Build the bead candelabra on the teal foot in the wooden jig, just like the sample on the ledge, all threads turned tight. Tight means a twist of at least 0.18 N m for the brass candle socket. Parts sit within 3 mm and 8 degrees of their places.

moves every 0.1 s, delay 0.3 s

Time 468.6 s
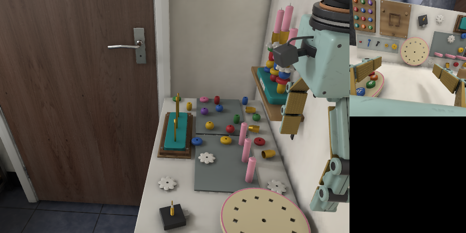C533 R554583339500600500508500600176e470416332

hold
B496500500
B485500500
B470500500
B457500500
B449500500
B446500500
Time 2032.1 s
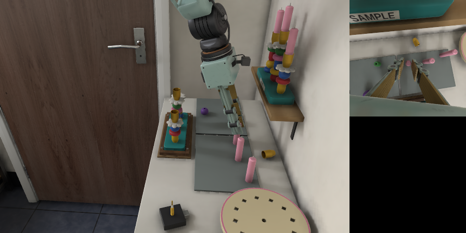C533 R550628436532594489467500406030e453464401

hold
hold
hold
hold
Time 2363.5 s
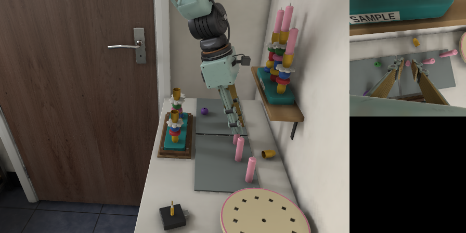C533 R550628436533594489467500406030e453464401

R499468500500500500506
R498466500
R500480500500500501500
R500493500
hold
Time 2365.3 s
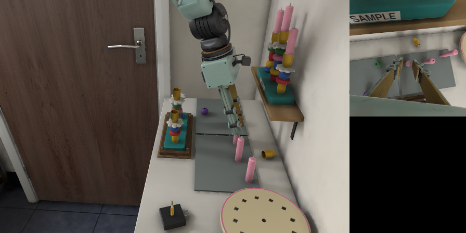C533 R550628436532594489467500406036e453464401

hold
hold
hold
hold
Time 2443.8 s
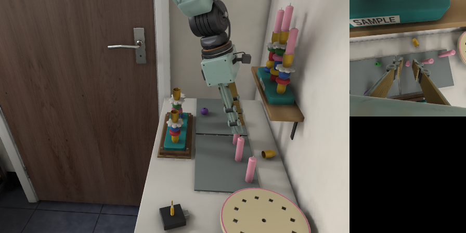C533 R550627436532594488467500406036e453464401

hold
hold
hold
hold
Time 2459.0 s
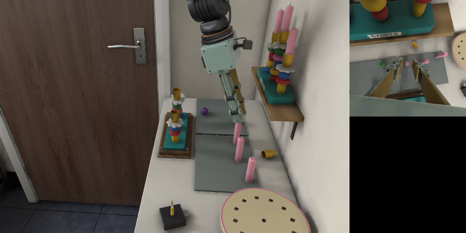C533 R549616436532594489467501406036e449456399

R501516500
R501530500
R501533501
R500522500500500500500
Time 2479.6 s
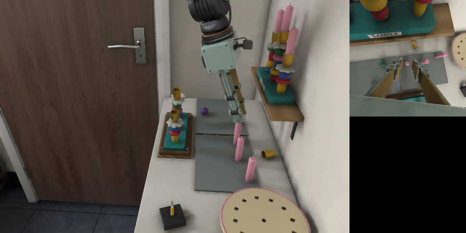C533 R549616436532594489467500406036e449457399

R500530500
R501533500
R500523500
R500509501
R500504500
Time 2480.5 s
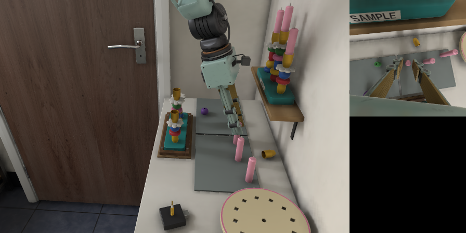C533 R550628436532594488467500406036e453464401

hold
hold
hold
hold
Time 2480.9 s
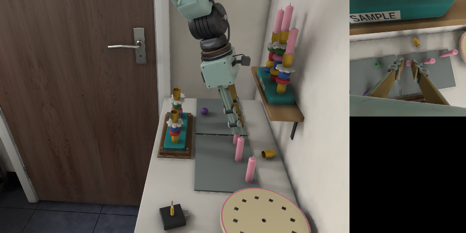C533 R550628436532594488467500406019e453464402

R500500500500500500493
R500500500500500500504
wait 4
R499492500
R499486499
R499491499
R500504500
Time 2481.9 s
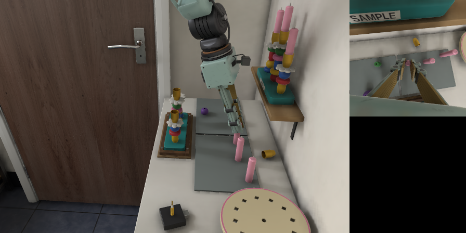C533 R550626436533594488467500406018e452463401

R501510500
R500508500
R500505500
R500503500
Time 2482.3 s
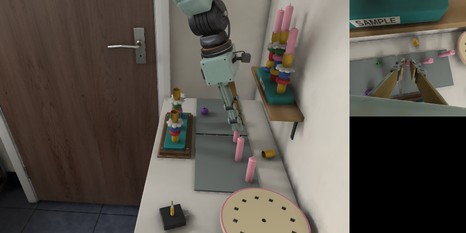C533 R549626436532594488467499406018e452463401

hold
hold
R500500500500500500511
hold
hold
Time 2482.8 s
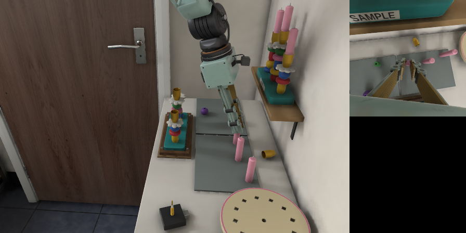C533 R549628436532594488467500406018e453464401

hold
hold
hold
hold
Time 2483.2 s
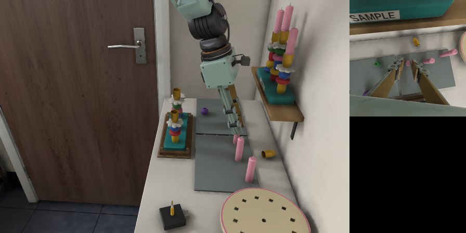C533 R549628436532594488467500406030e453464401

hold
hold
hold
R500483500
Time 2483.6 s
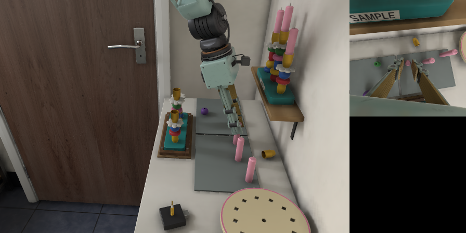C533 R549628436532594488467500406030e453464401

R500467500500500500506
R499466500
R500480500
R500493500500500501500
hold
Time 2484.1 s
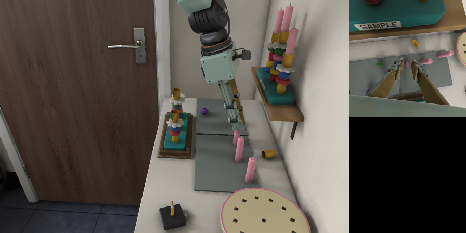C533 R549619436533594489467500406030e449457399

hold
hold
hold
hold
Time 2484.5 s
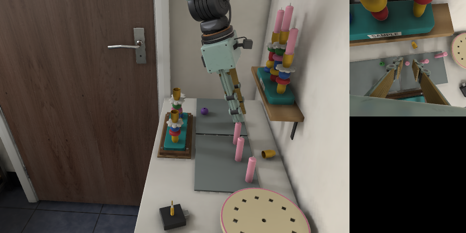C533 R549616436532594489467500406036e449456399

R500516500
R501530500
R501533500
R500522499
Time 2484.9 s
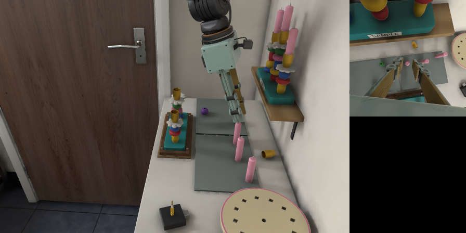C533 R549617436532594489467500406036e450458399

R500510500
hold
hold
R499499500500500500478
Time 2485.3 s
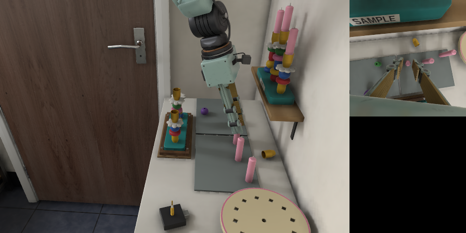C533 R550628436532594489467500406036e453464401

hold
hold
hold
hold
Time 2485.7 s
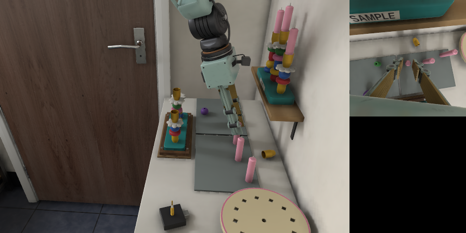C533 R549628436532594489467500406029e453464401

hold
R500500500500500500493
R500500500500500500504
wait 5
R500491500
R500484500
R499490500
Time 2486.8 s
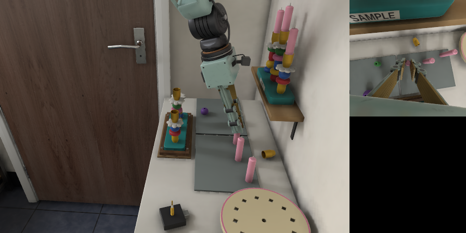C533 R549628436532594489467500406018e453464401

R500504500
R501512500
R500510500
R500506500
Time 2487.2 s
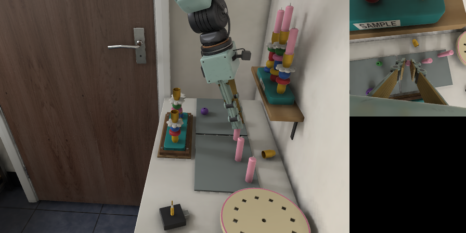C533 R549625436532594489467500406018e452462401

hold
hold
hold
hold
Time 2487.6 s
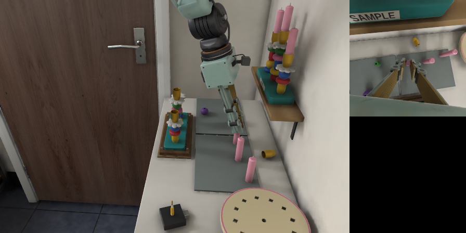C533 R549628436532594489467500406018e453464401

R500500500500500500511
hold
hold
hold
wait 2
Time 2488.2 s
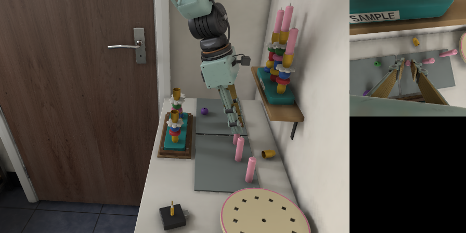C533 R549628436532594489467500406030e453464401

R500483500
R500468500500500500506
R499467500
R501481500
R501493500
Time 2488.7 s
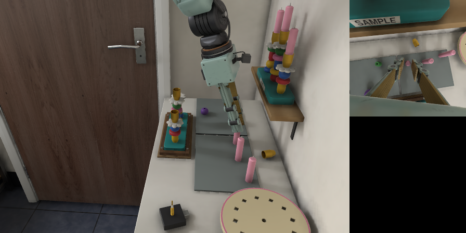C533 R549621436532594489467500406030e450459400

hold
hold
hold
hold
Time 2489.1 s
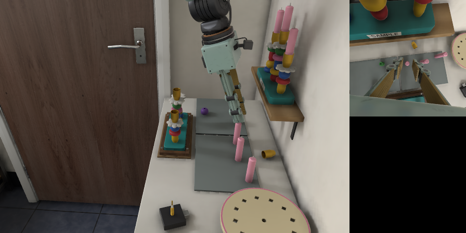C533 R549616436532594489467500406036e449456399

hold
R500515500
R500530500
R501533500
R500522500
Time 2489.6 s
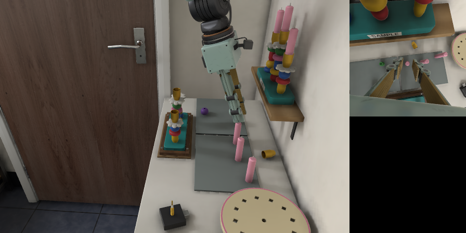C533 R549617436532594489467500406036e450458399

R500509500
hold
hold
R499500500500500500478
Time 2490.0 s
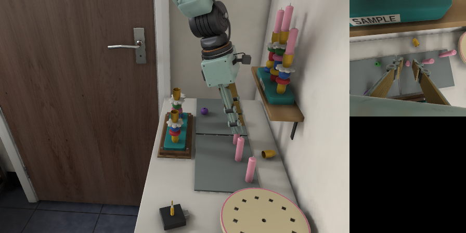C533 R550628436532594488467500406036e453464401

hold
hold
hold
hold
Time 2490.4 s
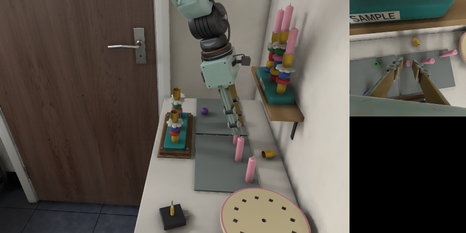C533 R549628436532594488467500406024e453464401

hold
R500500500500500500493
R500500500500500500504
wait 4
R500491500
R500484500
R500490500
R500504500
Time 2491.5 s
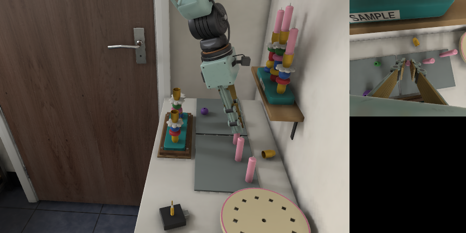C533 R550627436532594488467500406018e452463401

R501512500
R500510500
hold
R500502500
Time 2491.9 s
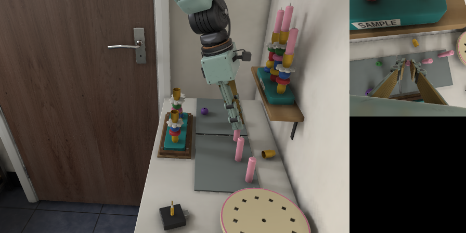C533 R549626436532594488467499406018e452463401

hold
hold
R500501500500500500511
R500500500
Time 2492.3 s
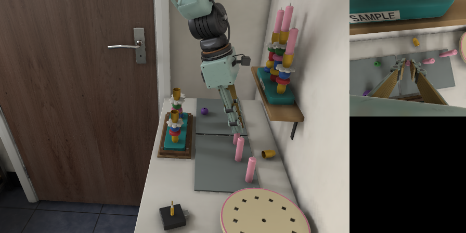C533 R550628436532594489467500406018e453464401

hold
hold
hold
hold
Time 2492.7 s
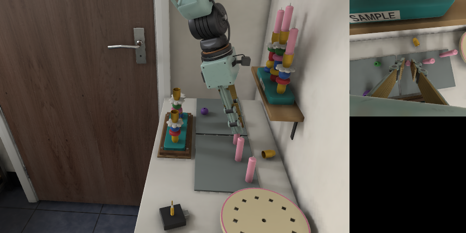C533 R550628436532594488467500406030e453464401

R500483500
R500468500500500500506
R499466500
R500480500
R500493500
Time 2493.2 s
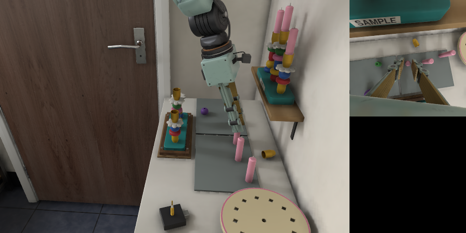C533 R549621436533594489467500406030e451460400

hold
hold
hold
hold
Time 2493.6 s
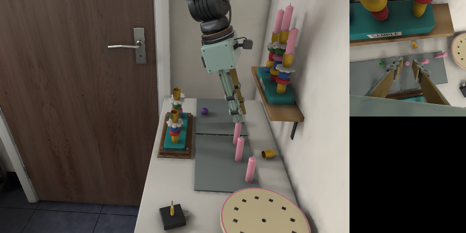C533 R549616436532594489467500406036e449456399

hold
R500515500
R501530500
R501533500
R500522499
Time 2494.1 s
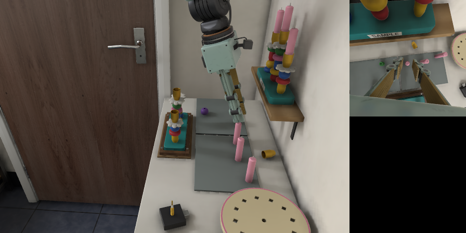C533 R549617436532594489467500406036e450458399

R500509500
R500505500
hold
R499499500501500500478
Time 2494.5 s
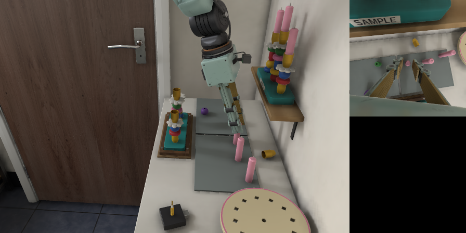C533 R550627436532594488467499406036e453464401

R500500500
hold
hold
hold
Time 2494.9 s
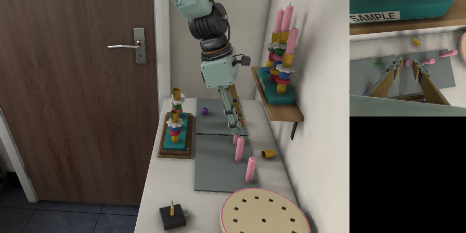C533 R550628436532594489467500406034e453464401

hold
R500500500500500500493
R500500500500500500504
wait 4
R500491500
R500484500
R499490500
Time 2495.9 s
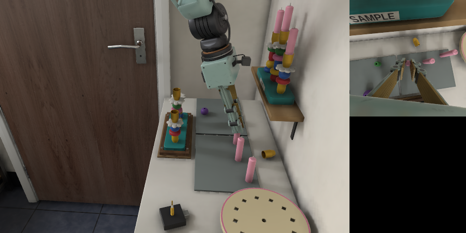C533 R550628436532594489467500406018e453464401

R500504500
R500512500
R500510500
R500506500
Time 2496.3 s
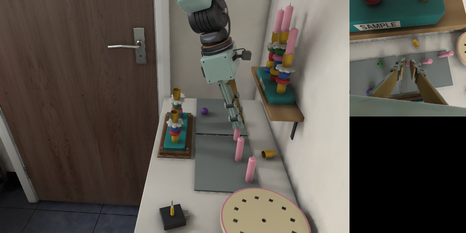C533 R549624436532594489467500406018e452462400

hold
hold
hold
R500501500500501500511
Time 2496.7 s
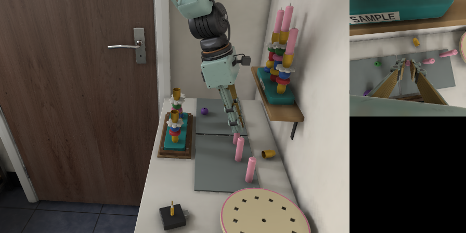C533 R550628436532594489467500406018e453464401

hold
R500500500
hold
hold
